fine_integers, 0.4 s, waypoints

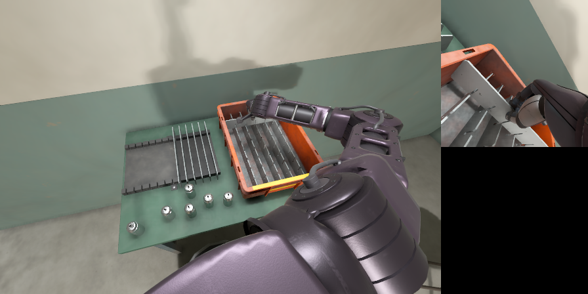R 475 -436 109, 1 -22 -98, 93 -37 9, 0, tips 13 33 104, 20 44 106, 6 45 105, -8 36 47, -18 35 42. Base. Head -33 56. Camera 110 -42 659, 47 -30 -83, -55 -84 0
47465,-43613,10919,24488,16441,-1766,0,1286,3292,10419,2002,4355,10590,570,4469,10516,-830,3562,4666,-1813,3500,4239,0,0,0,-5789,9763

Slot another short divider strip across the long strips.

47415,-43633,8066,24455,16457,-1766,0,1462,4276,10062,1855,3797,10389,511,4113,10328,-839,3581,4640,-1782,3501,4239,-13,0,1,-5760,9759
